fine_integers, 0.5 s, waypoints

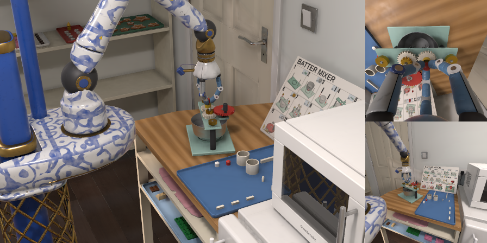R 498 -2 952, 2 1 -100, 76 65 2, 9, tips 0 -12 146, 12 7 146, -11 7 146. Base. Camera -266 -1564 1753, 35 82 -45, 91 -41 -4
49815,-241,95223,13143,28361,230,941,0,-1152,14570,1175,661,14556,-1137,653,14565,0,0,0

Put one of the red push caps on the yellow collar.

49831,-216,94933,13142,28366,225,0,0,2,13969,-585,-126,13554,615,-238,13518,1,2,1
